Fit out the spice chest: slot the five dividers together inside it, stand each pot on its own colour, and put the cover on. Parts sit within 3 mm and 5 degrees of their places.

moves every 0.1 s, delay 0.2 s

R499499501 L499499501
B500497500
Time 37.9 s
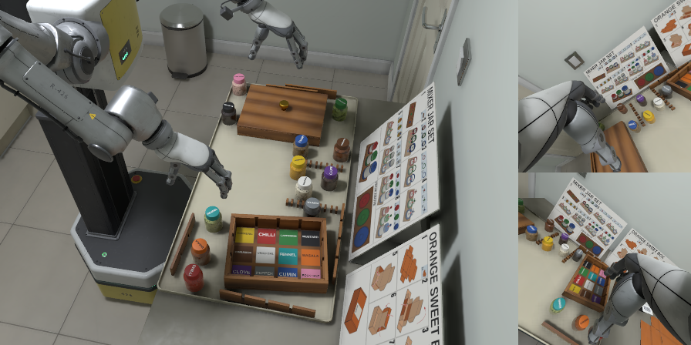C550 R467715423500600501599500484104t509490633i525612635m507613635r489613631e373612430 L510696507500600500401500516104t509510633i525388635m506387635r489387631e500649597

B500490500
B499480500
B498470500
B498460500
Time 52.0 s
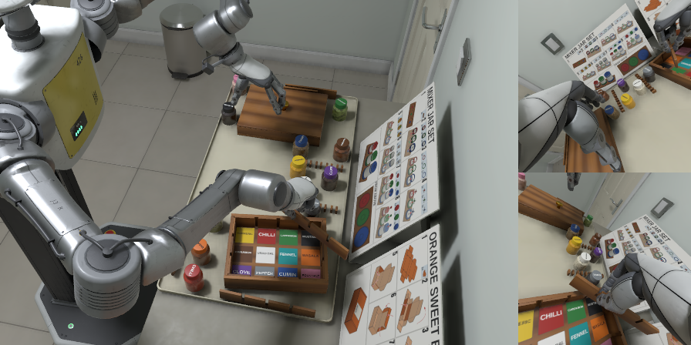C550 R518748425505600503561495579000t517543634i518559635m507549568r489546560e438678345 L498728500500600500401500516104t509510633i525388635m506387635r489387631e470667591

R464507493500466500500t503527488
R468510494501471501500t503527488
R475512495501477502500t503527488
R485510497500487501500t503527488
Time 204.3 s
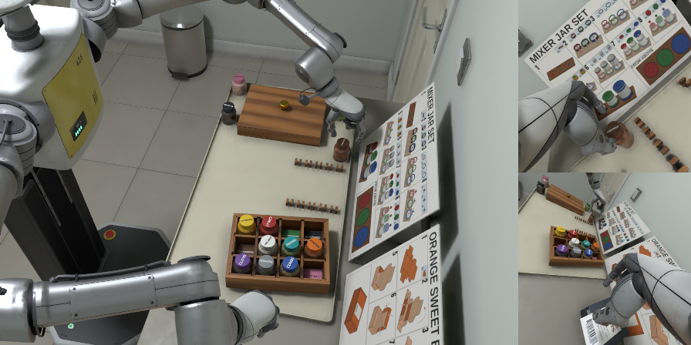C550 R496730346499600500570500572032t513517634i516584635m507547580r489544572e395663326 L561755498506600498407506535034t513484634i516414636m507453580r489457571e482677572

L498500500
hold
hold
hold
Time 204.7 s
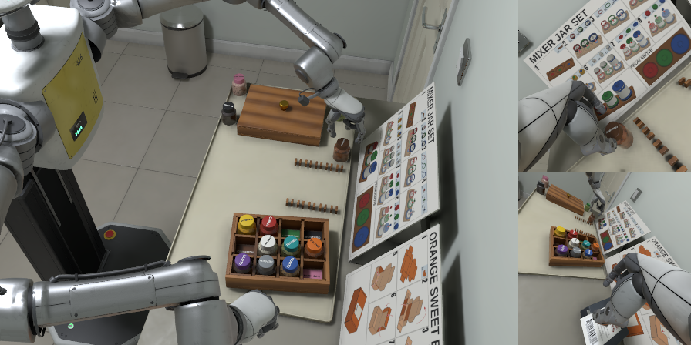C550 R496730346499600500570500572032t513517634i516584635m507547580r489544572e395663326 L561755498506600498407506535034t513484634i516414636m507453580r489457571e482677572

L498506502t500498500i500504500
L497513504t501497500i500505500
L497515504t501497500i500505500
L499512502t501497500i500506500
L499507501t501497500i500506500
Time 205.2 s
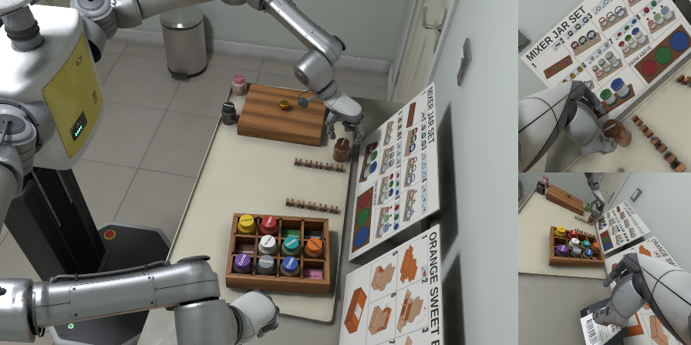C550 R496730346499600500570500572032t513517634i516584635m507547580r489544572e395663326 L560759498506600498407506535030t513482634i516418636m507453580r489457571e482679572

L499503501t501497500i500506500
Lt501496500i500507500
Lt501496500i500506500
Lt501496500i500507499
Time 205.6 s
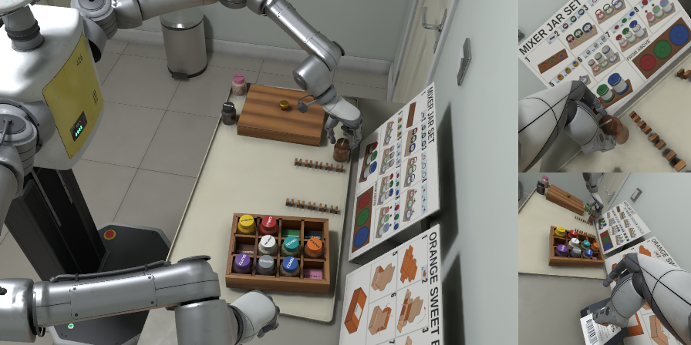C550 R496730346499600500570500572032t513517634i516584635m507547580r489544572e395663326 L560762498506600498407506535024t514479634i516424636m507453580r489457571e482681572

Lt500499500i500502499
Lt501494499i501508498m500500499r500500499
Lt501487497i502513496m500500497r500500497
L499497501t501482496i502518495m500500496
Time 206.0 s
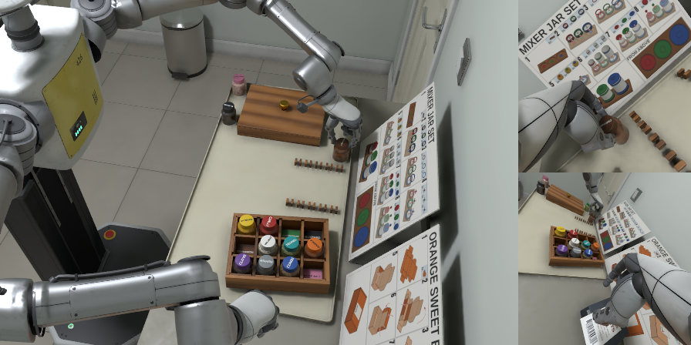C550 R496730346499600500570500572032t513517634i516584635m507547580r489544572e395663326 L560762498506600498407506535020t514477634i516428636m507453580r489457571e482681572

L498492500t501483496r500500497
L494479496t501483496m500500497r500500497
L488468488500501500500t501483496m500500497r500500497
L475468472500503500500t501483496i503517495m500500497r500500497
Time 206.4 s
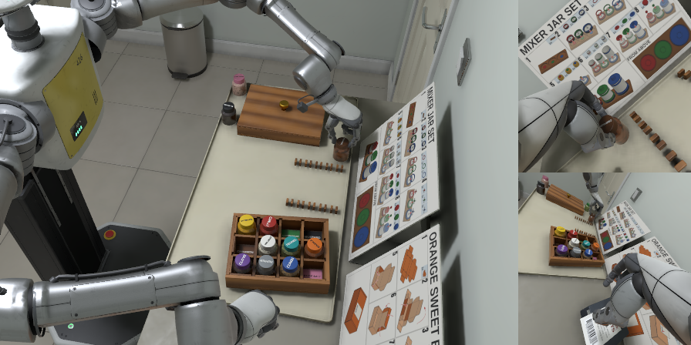C550 R496730346499600500570500572032t513517634i516584635m507547580r489544572e395663326 L560760498506600498407506535018t514476634i516430635m507453576r489457568e482679572

L463477457500504500500t501483496m500500497r500499497
L456483449500505500500t501483496m500500497r500499497
L455485447500505501500t501483496m500500497r500499497
L455486448501505501500t501483496m500500497e509487469
